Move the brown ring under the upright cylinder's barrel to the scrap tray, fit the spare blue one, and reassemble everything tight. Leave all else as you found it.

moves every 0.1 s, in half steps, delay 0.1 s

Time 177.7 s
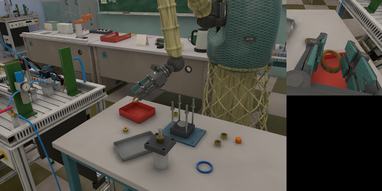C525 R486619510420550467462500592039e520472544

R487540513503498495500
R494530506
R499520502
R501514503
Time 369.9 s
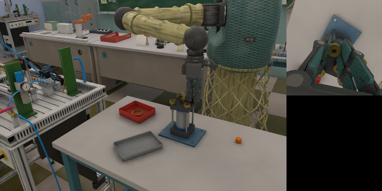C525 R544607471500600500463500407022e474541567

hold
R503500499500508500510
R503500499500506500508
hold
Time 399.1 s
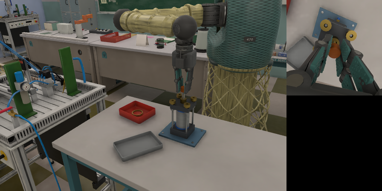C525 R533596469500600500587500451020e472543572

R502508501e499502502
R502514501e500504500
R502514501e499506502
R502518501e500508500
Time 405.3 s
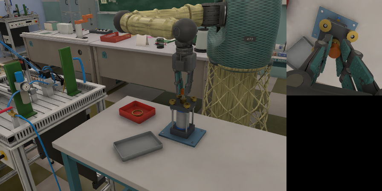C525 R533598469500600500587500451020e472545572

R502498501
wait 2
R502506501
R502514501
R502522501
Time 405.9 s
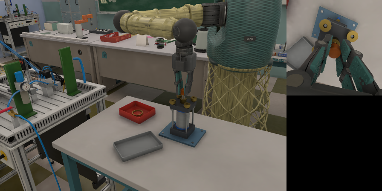C525 R533598469500600499587500451020e472544572

R500528500
R500536500
R500540500
R500544500
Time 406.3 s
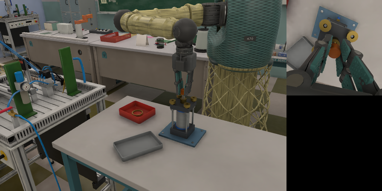C525 R533598469500600499587500451020e472544572

R500546500
R500548500
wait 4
R500536500
R500524500e499512502
R500514500e500508500
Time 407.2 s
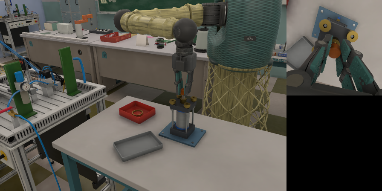C525 R533598469500600499587500451020e472544572

R502504501e500504500
R502498501
R502492501
hold
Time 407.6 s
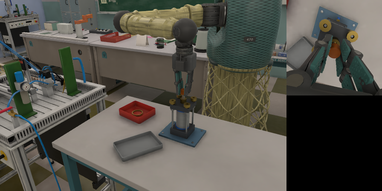C525 R533598469500600500587500451020e472545572

hold
hold
hold
R501504498
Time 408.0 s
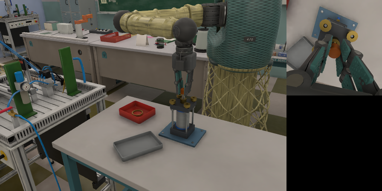C525 R533598469500600500587500451020e472544572

R503514499
R502520501
R502526501
R500534500
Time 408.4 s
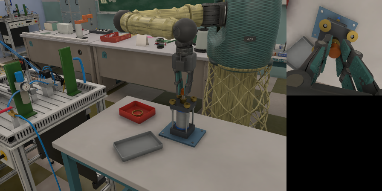C525 R533598469500600499587500451020e472544572

R500540500
R500542500
R500540500
R500532500
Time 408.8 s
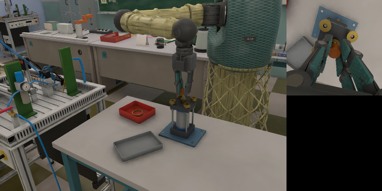C525 R533598469500600499587500451020e472544572

R500520500
R500512500e499508502
R500504500e499506502
R502502501e499506502
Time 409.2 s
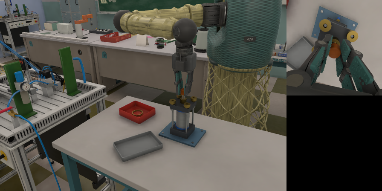C525 R533598469500600500587500451020e472544572

Re500502500
hold
hold
hold
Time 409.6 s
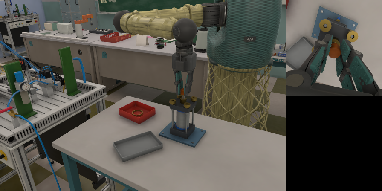C525 R533598469500600500587500451020e472545572

R502500501500500500524
R502498501
R500484500
R502468501500500500507
R507448504
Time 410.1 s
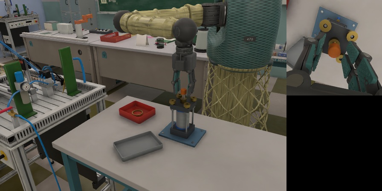C525 R533597469500600500587500451044e472544572

R511436512500500500510e502478501
R521432526e499484504
R530436539502500501507
R531446540
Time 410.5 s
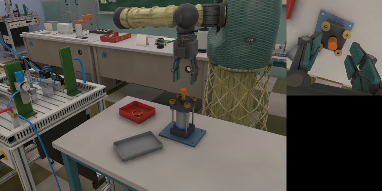C525 R536585472500600499587500451058e472540573

R527462535500500500504
R520474525
R513482516
R509488508
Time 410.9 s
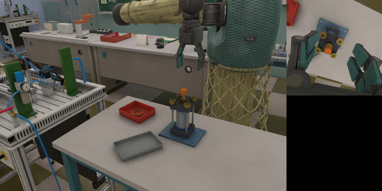C525 R541575480500600499587500451070e471536575

R506492506
R505496503
hold
hold
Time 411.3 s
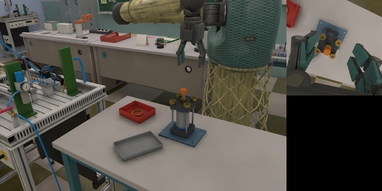C525 R542573481500600499587500451070e471535575

hold
hold
hold
hold
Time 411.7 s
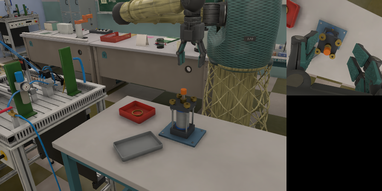C525 R542573481500600500587500451070e471535575

hold
hold
hold
hold
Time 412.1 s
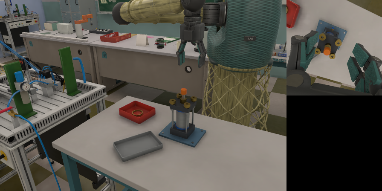C525 R542573481500600500587500451070e471535575

done
